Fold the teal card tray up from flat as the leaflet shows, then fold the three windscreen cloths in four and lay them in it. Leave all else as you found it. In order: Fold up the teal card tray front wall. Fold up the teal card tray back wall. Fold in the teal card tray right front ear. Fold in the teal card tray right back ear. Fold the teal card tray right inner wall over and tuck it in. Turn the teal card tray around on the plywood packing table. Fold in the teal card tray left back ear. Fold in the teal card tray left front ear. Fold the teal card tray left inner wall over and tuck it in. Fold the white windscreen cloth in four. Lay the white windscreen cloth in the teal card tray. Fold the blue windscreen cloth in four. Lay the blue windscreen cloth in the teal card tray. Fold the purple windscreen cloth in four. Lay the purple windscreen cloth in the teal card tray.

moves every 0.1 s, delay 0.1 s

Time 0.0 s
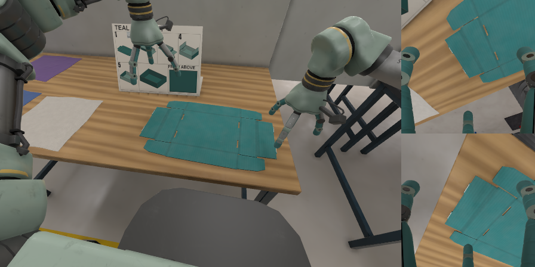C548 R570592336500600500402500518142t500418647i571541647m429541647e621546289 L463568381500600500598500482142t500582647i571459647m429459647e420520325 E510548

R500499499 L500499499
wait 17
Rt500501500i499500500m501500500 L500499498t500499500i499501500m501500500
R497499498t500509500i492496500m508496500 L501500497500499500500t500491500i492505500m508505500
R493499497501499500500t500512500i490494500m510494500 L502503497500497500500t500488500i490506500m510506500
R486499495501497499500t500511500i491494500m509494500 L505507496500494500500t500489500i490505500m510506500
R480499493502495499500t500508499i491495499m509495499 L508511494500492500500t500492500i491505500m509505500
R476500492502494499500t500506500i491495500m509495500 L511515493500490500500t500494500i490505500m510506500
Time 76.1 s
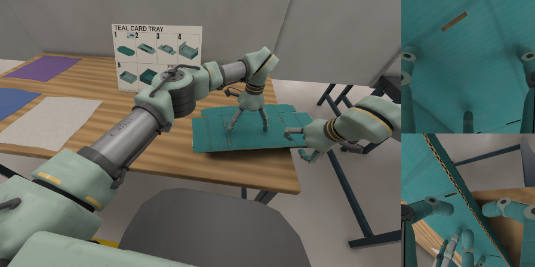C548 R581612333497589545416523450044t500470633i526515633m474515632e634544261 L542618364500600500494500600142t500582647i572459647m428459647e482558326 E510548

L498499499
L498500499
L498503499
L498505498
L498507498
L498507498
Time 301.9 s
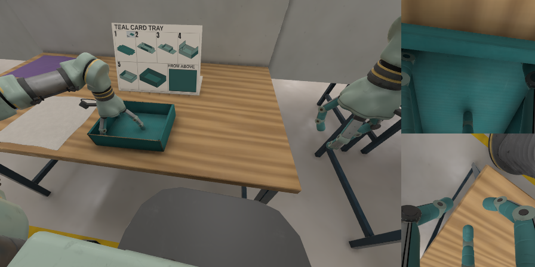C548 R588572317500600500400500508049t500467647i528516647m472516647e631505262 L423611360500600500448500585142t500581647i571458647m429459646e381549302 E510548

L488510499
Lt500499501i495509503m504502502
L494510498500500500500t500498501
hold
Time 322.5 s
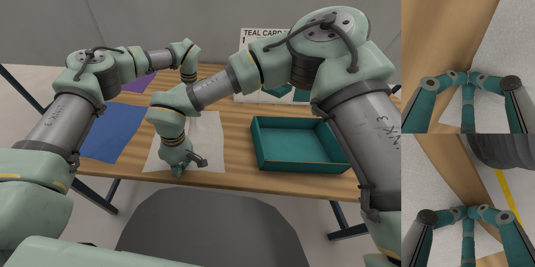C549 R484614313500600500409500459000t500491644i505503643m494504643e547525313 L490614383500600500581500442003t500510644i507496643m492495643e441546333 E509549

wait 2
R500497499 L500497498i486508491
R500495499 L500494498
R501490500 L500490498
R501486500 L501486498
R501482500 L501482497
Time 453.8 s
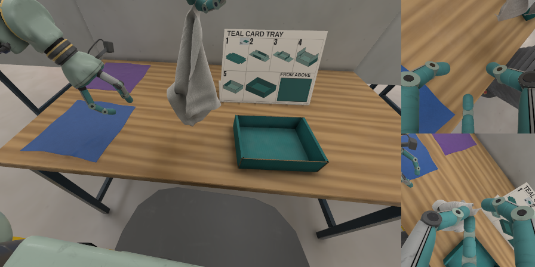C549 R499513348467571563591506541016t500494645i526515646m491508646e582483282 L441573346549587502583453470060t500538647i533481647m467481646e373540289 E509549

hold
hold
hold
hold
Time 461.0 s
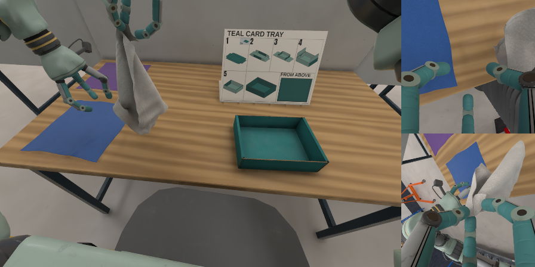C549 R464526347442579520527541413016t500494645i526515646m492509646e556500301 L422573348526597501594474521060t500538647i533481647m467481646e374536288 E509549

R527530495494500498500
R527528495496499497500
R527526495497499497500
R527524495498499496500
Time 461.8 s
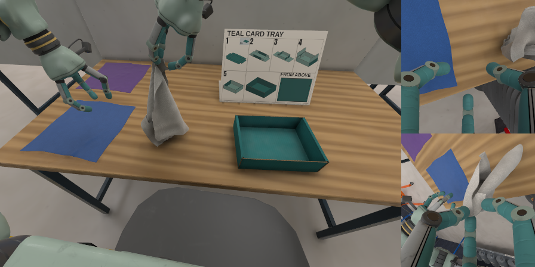C549 R480542345448584514529533410016t500494645i526515646m492509646e572506304 L422573348526597501594474521060t500538647i533481647m467481646e374536288 E509549

R530521495498500497500
R530520495498499496500
R530520495498499496500e521506497
R530520494498499496500
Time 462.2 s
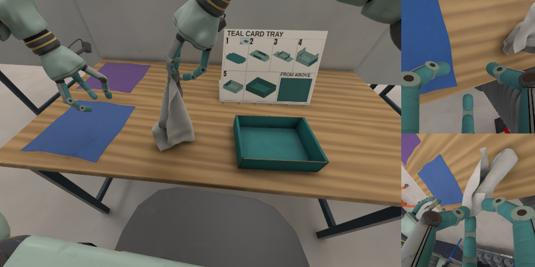C549 R489549344450586512531530410016t500494645i526515646m492509646e579509304 L422573348526597501594474521060t500538647i533481647m467481646e373536288 E509549

R530520494498500497500
R531518495498500497500
R531518495498500497500
R531518495498500496500
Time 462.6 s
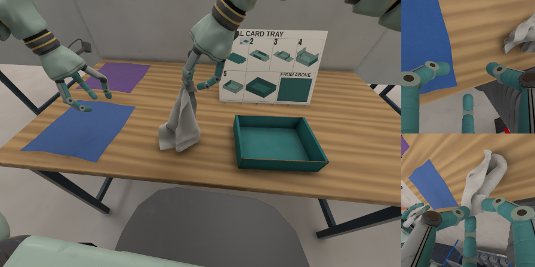C549 R498555343453588510532527409016t500494645i526515646m492509646e586510302 L422573348526597501594474521060t500538647i533481647m467481646e373536288 E509549

R531518495
R531517494499500496500
R531516494499500497500
R530515495498500497500
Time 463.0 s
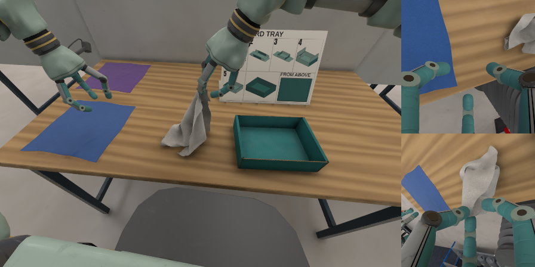C549 R507560342456590509533525409016t500494645i526515646m492509646e593512300 L421573348526597501594474521060t500538647i533481647m467481646e373536288 E509549

R525512495
R519509497499500498500
R512505497
hold
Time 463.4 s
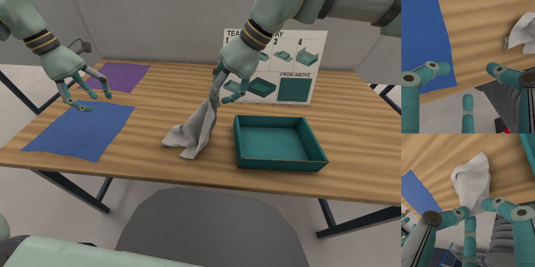C549 R513564341458591507533523409016t500494645i526515646m492509646e597514299 L421573348526597501594474521060t500538647i533481647m467481646e373536288 E509549

hold
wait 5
R501500498 L503499497500497501500t500495500i495503500m504502500
R502501497500500501500 L506500496499494501500
R505504496 L512502493498488502500t500495500m504502500
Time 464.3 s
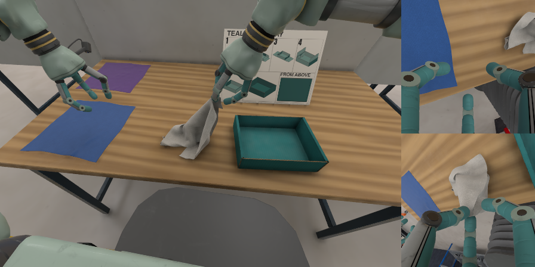C549 R514564341459591507534523409016t500494645i526515646m492509646e598514299 L422573348526597501594475522056t500536647i531482647m469482646e373536288 E509549

R507506495500500502500 L517503491497483502500t500495500i496502500m504502500
R509508494501500502500 L522505489496479503500i497502500m503502500
R510509494501500503500 L524506487496477503500i497502499
R510509494501500503500 L525506487496476503500t500492497i489506496m510506497
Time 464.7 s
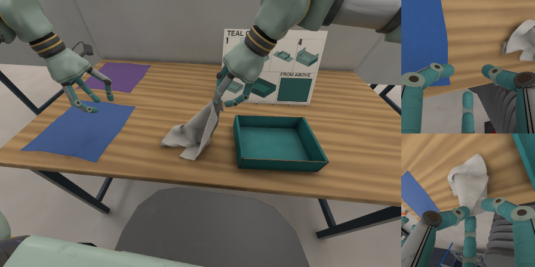C549 R515566340457590508533523409016t500494645i526515646m492509646e601517298 L426575346523597502589478539045t500530647i526485647m473484646e374537289 E509549

R510509493500500503500 L526507486496475503500t500498499i497502499m502501499e506497508
R510509494500500503500 L527507487495474503500t500501501i502499501m500500501e508497511
R510510493500499503500 L527508487495474503500t500504502i505497502m496498502
R511510494501500503500 L527508487495474503500
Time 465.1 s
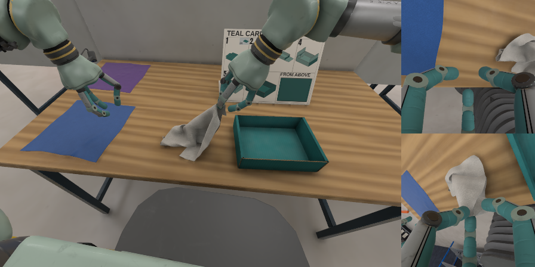C549 R518570339454589508532525409016t500494645i526515646m492509646e605520297 L434577343519598503577483561039t500528646i523487646m476486646e375536292 E509549

R510510493501500503500 L528509487496475503500
R511510494501500503500 L528509487495475504500
R510509493 L528509487496474504500
R510509494500500503500 L529509488495474504500
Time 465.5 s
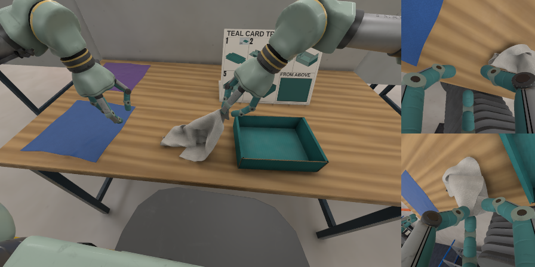C549 R521573337452587508532526409016t500494645i526515646m492509646e610523295 L441580339515599503559489580043t500529647i525486646m475485647e379536296 E509549

R510510493500500503500 L529510488496474503500
R510510493 L529510488495475503500
R510509494501500502500 L529511488496475503500
R508507495501500502500 L529510487496474503500
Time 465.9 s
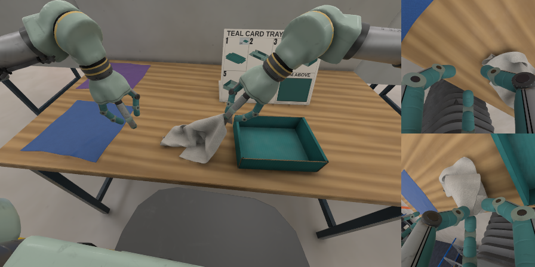C549 R524576336449586509531527409016t500494645i526515646m492509646e614526293 L450584336510599502536495593043t500529647i525485646m475485647e384537302 E509549

R506505496 L530511487497474503500
L530511487498474502500
L531512487499474502500
L531512487499474502500
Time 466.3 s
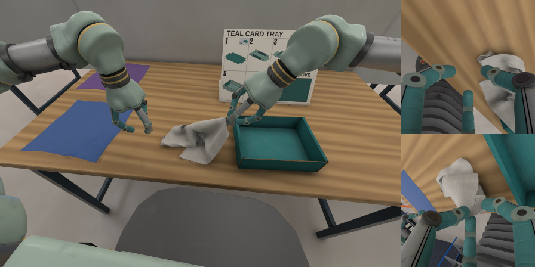C549 R525578335448585509531528409016t500494645i526515646m492509646e615528292 L458587332507600501510498599043t500529647i525485646m475485647e390539309 E509549

L532512486499474502500
L532512487499474502500
L533514486499474502500
L533514487499474502500
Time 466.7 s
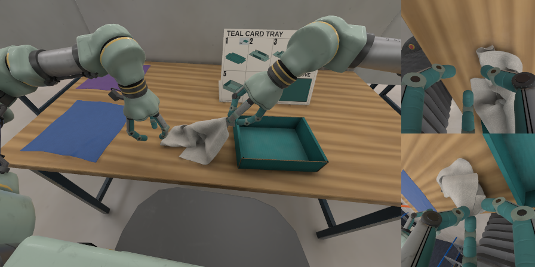C549 R525578335448585509531528409016t500494645i526515646m492509646e615528292 L468591329504600501483499599043t500529647i525485646m475485647e398542316 E509549

L533515487499474502500
L533515489499474502500
L532517490499474502500
L532518492499474502500
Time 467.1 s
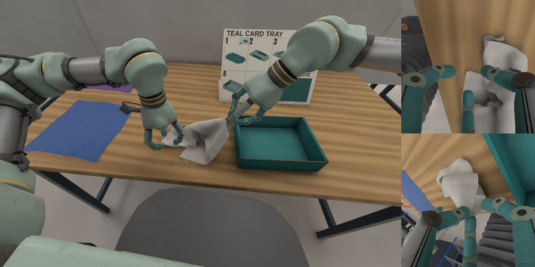C549 R525578335448585509531528409016t500494645i526515646m492509646e615528292 L477596326502600501458500591043t500529647i525485646m474485647e408546322 E509549

L531519493499474502500
L531520494499475501500
L529520494500476500500
L524518495500481500500
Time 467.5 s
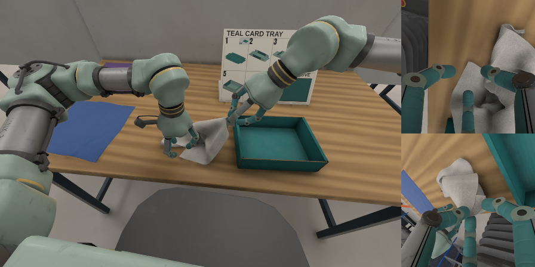C549 R525578335448585509531528409016t500494645i526515646m492509646e615528292 L487602324500600500435500576043t500529647i525485646m474485647e419552327 E509549

L517514496500485500500
L510508498
hold
hold
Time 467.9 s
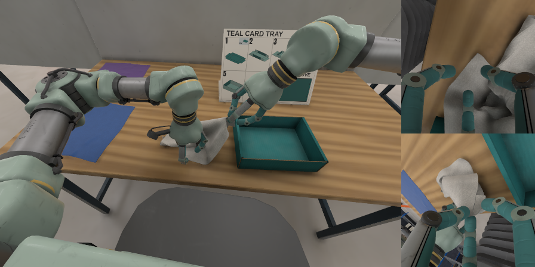C549 R525578335448585509531528409016t500494645i526515646m492509646e615528292 L492607323499600500424500565043t500529647i525485646m474485647e423556328 E509549

hold
R500499499
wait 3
R499499499
L499499499
hold
R499499499
hold
hold
L500499498500501500500
L501500497500502500500
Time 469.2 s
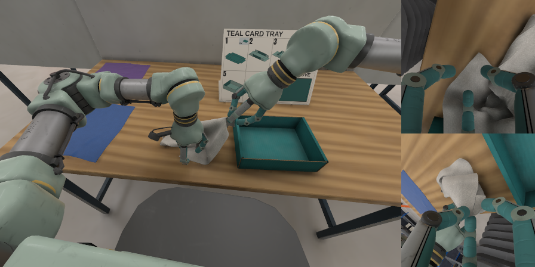C549 R525578335448585509531528409016t500494645i526515646m492509646e615528292 L492607323500600500424500565043t500529647i525485646m474485647e423556328 E509549

L503503496500504500500
L504506495500506500500
L505509495500508500500
L504512495500509500500
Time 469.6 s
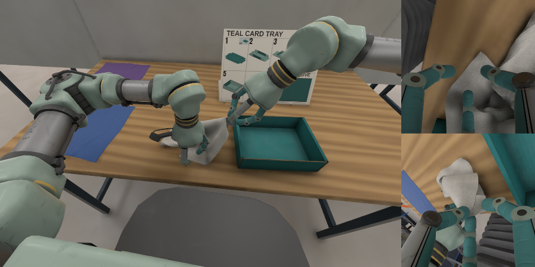C549 R525578335448585509531528409016t500494645i526515646m492509646e615528292 L493609322500600500427500569043t500529647i525485646m474485647e424556328 E509549

L502514496500508500500
L501515497
L500514498
L500511499
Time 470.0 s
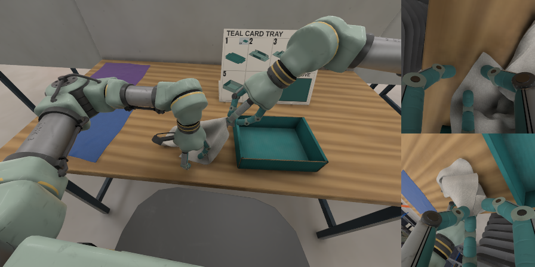C549 R525578335448585509531528409016t500494645i526515646m492509646e615528292 L494613321499600500432500574043t500529647i525485646m474485647e425559328 E509549

hold
hold
L499503499
hold
hold
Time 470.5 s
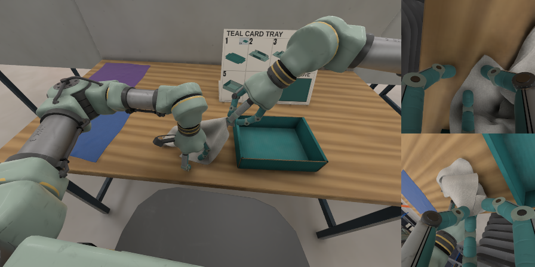C549 R525578335448585509531529409016t500494645i526515646m492509646e615528292 L494614322500600500432500574042t500529647i525485646m475485646e425560328 E509549

hold
Lt500494502m505503501
Lt500491501m507504500
Lt500490500m507505499
Lt500488498m508505498
Lt500487497m508505498
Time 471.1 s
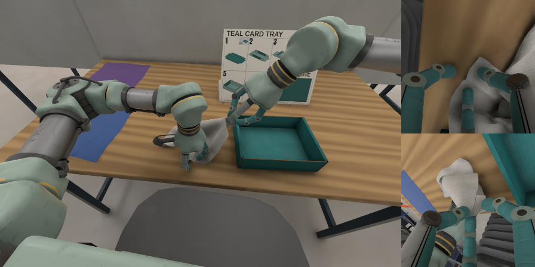C549 R525578335448585509531528409016t500494645i526515646m492509646e615528292 L494614322499600501432499574032t500520647i525485646m481489646e425560328 E509549

Lt500488497m508505498
Lt500488497m508505498
Lt500488496m508505498
Lm508505497
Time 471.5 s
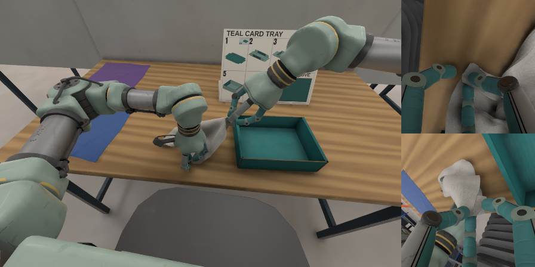C549 R525578335448585509531529409016t500494645i526515646m492509646e615528292 L494615321499600500433500574015t500506644i524486646m489493644e425560328 E509549

Lt500492496m508506496
Lm509506496
hold
hold
Lm509507495
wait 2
R499498499 L500500499
R499497499 L500498499
R498494499500500499500 L499493500
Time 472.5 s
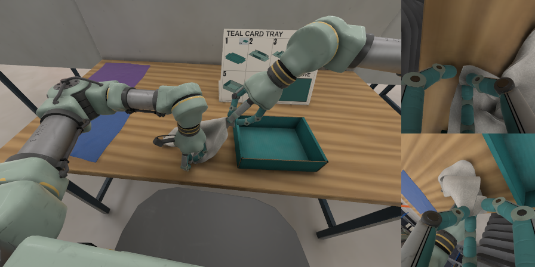C549 R525578335448585509531528409016t500494645i526515646m492509646e615528292 L494615321499600500433500574014t500505644i525486646m490493645e425560328 E509549

R497490498500500498500 L497485501
R495484497499500496500 L495476502
R491478496499500494500 L491468504
R489475495499500494500 L489465506501499500500
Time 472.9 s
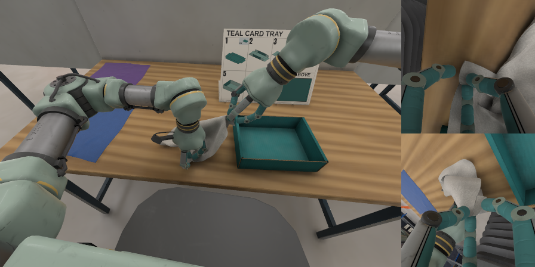C549 R524575334451587509531527409016t500494645i526515646m492509646e613525292 L493610322499600500432500574015t500505644i525485646m490493645e424556328 E509549

R488475496499500494500 L486464507500498500500
R488477497499500495500 L484466508
R489479498499500495500 L482467508500497500500
R489481498499500495500 L481468508
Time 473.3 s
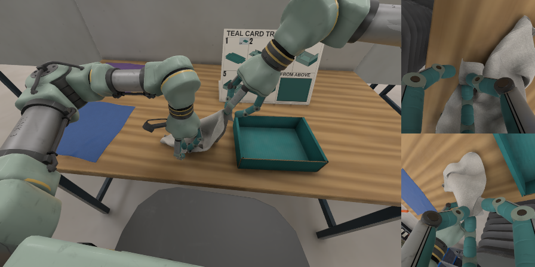C549 R521568334456589508533524409016t500494645i526515646m492509646e608518294 L489600324500600500431500572015t500505644i525485646m490493645e420549327 E509549

R490482498 L480468509500497500500
R489483498499500496500 L479469509500497500500
R490483499500500496500 L479470509500497500500
R490484499500500495500 L479469509500497500500
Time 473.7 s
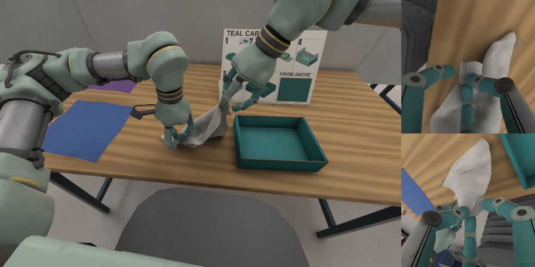C549 R518563333460591507534522408016t500494645i526515646m492509646e603513295 L483590327500600500429500570015t500505644i525485646m490493645e414543324 E509549

R490484499500500496500 L478469509500497500500
R490484499499500496500 L479469509500497500500
R491483499499500496500 L480468509
R491483499499500495500 L482468508500498500500
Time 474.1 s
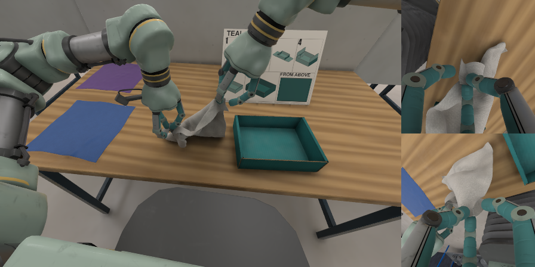C549 R515558333464593506535520408016t500494645i526515646m492509646e598508295 L476582330500600500427500568015t500505644i525485646m490493645e408537321 E509549

R492483499499500495500 L483467508500498500500
R492483499499500495500 L484467507500498500500
R493483500499500495500 L484467507500498500500
R493482500500500494500 L484467507500498501500
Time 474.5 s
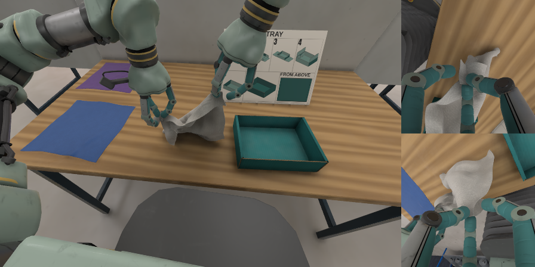C549 R513554334469595505536517408016t500494645i526515646m492509646e592504296 L471572333500600500425500567015t500505644i525485646m490493645e405530318 E509549

R493482500500500494500 L485466507501498501500
R493482500499500494500 L485466507501498501500
R493482499499500494500 L485465507501498500500
R493482499499500494500 L485465507500498500500
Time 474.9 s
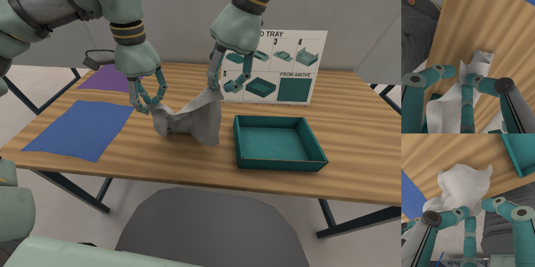C549 R511549334475597504537514408016t500494645i526515646m492509646e585499295 L466562336500600500424499565015t500505644i525485646m490493645e403523314 E509549

R493482499499500494500 L486465507500498500500
R494482500499500494500 L486465506500498500500
R494482500499500494500 L487465506500498500500
R495482500499500494500 L487465506500498500500
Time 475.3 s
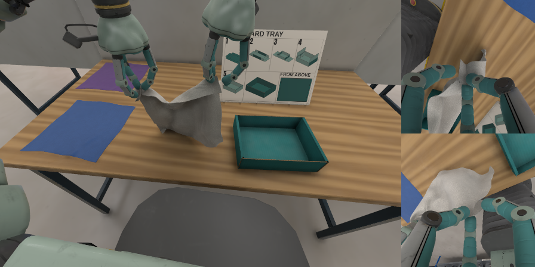C549 R509544334481598503538510408016t500494645i526515646m492509646e579495294 L462552338500600500423500564015t500505644i525485646m490493645e402516310 E509549

R494482499499500493500 L487465506500498500500
R495482499500500493500 L488465506501498500500
R495483499500500494500 L489465506501498501500
R496484499500500495500 L490469505501498501500
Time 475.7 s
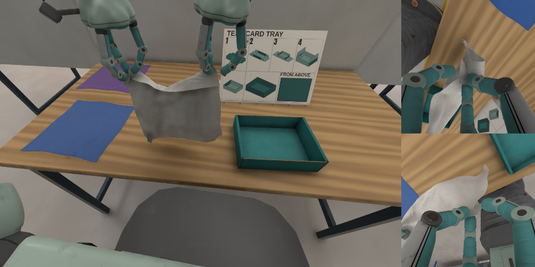C549 R507539334488599503538507408016t500494645i526515646m492509646e571490293 L458542340500600500422500562015t500505644i525485646m490493645e402509307 E509549

R497487499499500496500 L493475503
L496483501500499500500
L498490500
hold
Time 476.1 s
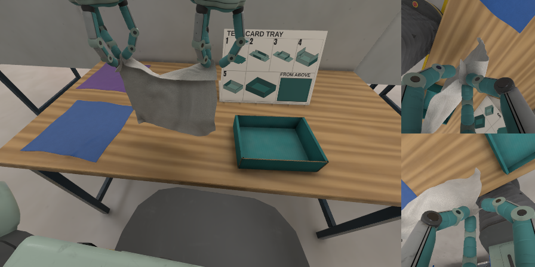C549 R506536335492600502538505408016t500494645i526515646m492509646e567488292 L456536341500600500421500561015t500505644i525485646m490493645e403505304 E509549

R501498498
hold
hold
hold
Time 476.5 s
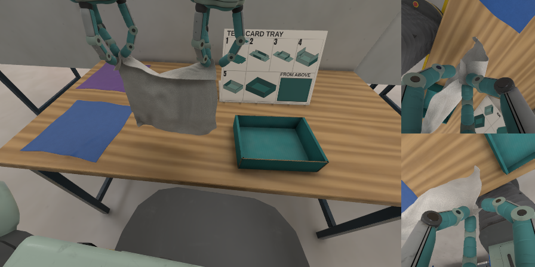C549 R506536334492600502539505408016t500494645i526515646m492509646e567488291 L455536341500600500421500561015t500505644i525485646m490493645e403505304 E509549

hold
R502499498 L502499498
hold
hold
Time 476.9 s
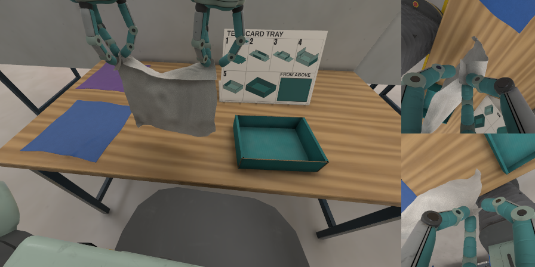C549 R506536334492600502539505408016t500494645i526515646m492509646e567488291 L456536341500600500421500561015t500505644i525485646m490493645e403505304 E509549

hold
hold
hold
hold
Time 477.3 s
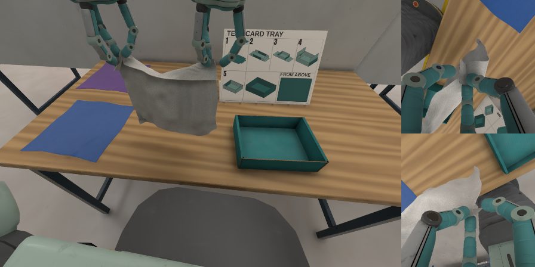C549 R506536334492600502539505408016t500494645i526515646m492509646e567488291 L456536341500600500421500561015t500505644i525485646m490493645e403505304 E509549

hold
hold
hold
hold
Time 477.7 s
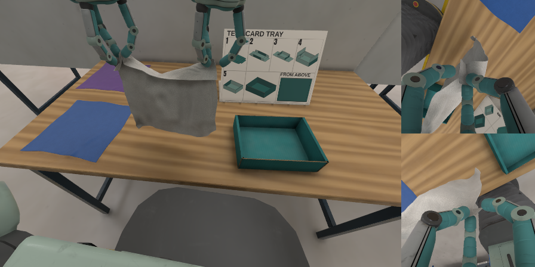C549 R506536334492600502539505408016t500494645i526515646m492509646e567488291 L456536341500600500421500561015t500505644i525485646m490493645e403505304 E509549

hold
hold
hold
hold
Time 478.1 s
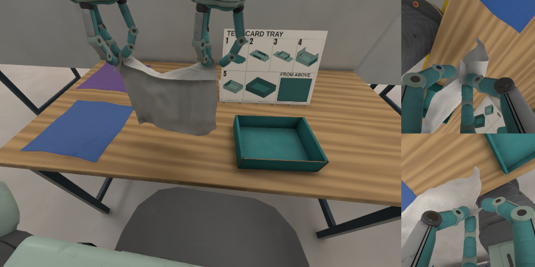C549 R506536334492600502539505408016t500494645i526515646m492509646e567488291 L456536341500600500421500561015t500505644i525485646m490493645e403505304 E509549

hold
hold
hold
hold
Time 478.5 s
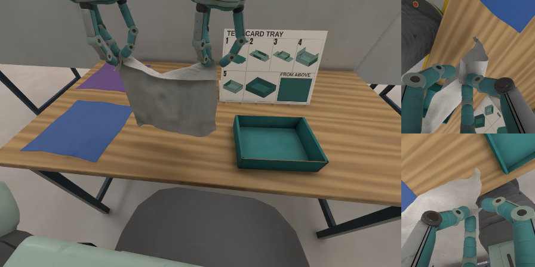C549 R506536334492600502539505408016t500494645i526515646m492509646e567488291 L456536341500600500421500561015t500505644i525485646m490493645e403505304 E509549

hold
hold
hold
hold
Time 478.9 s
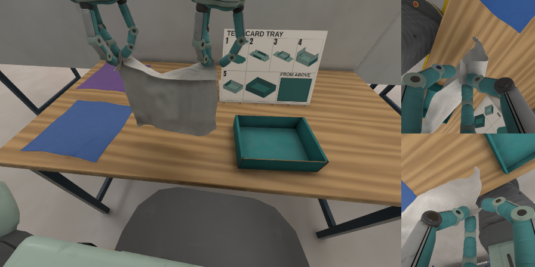C549 R506536334492600502539505408016t500494645i526515646m492509646e567488291 L456536341500600500421500561015t500505644i525485646m490493645e403505304 E509549

hold
hold
hold
hold
Re501506505
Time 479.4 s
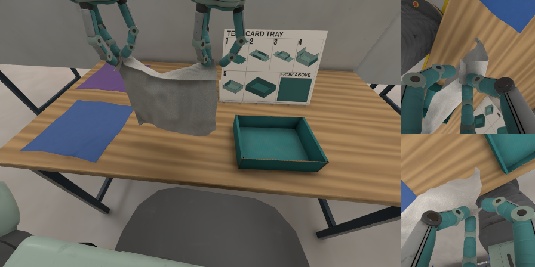C549 R506536334492600502539505408016t500494645i526515646m492509646e567488291 L456536341500600500421500561015t500505644i525485646m490493645e403505304 E509549

Re503513512
Re505521517
Re505525521
Re503527521
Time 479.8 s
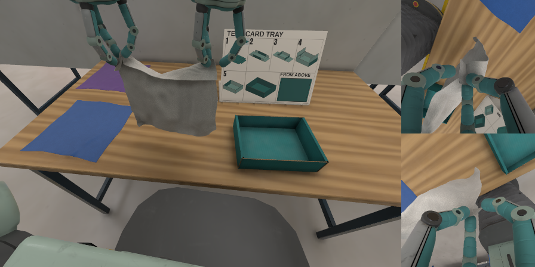C549 R506536334492600502539505408016t500494645i526515646m492509646e569493295 L456536341500600500421500561015t500505644i525485646m490493645e403505304 E509549

Re501527520
Re500526518 L501498499
R500499497500502500500 L501497501500502500500
R499499494500505500500 L501496504501505500500
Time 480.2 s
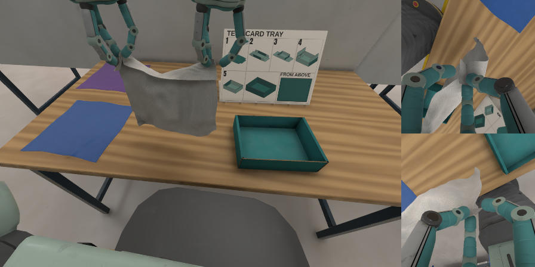C549 R506536334492600502538505408016t500494645i526515646m492509646e569500300 L456536341500600500421500561015t500505644i525485646m490493645e403505304 E509549

R496500491500509500500 L501495509502511501500
R494501487499512500500 L501493514503516501500
R492501485499515500500 L502493517504520501500
R491502484499516499500 L502493520504521501500
